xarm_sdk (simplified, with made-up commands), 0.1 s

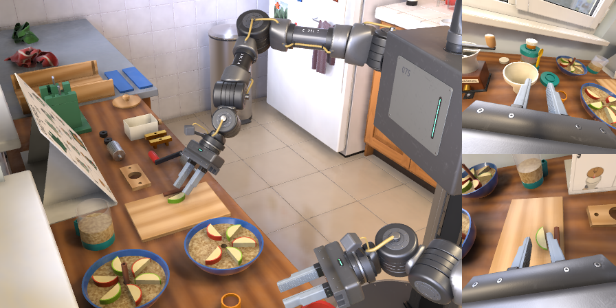R 670 -184 49, 67 32 -67, 43 -90 0, 31. L 569 332 143, 94 -8 -34, -9 -100 0, 31. Camera 822 929 816, -21 -83 -51, -97 25 -1
right.set_servo_cartesian([670.4, -184.0, 49.4, -179.9, -48.1, 25.5])
right.set_gripper_position(238)
left.set_servo_cartesian([568.6, 331.6, 142.8, 179.3, -70.2, -4.4])
left.set_gripper_position(238)

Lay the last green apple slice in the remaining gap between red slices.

right.set_servo_cartesian([672.1, -182.2, 46.2, -179.9, -48.1, 25.5])
left.set_servo_cartesian([568.7, 331.8, 142.7, 179.3, -70.2, -4.3])
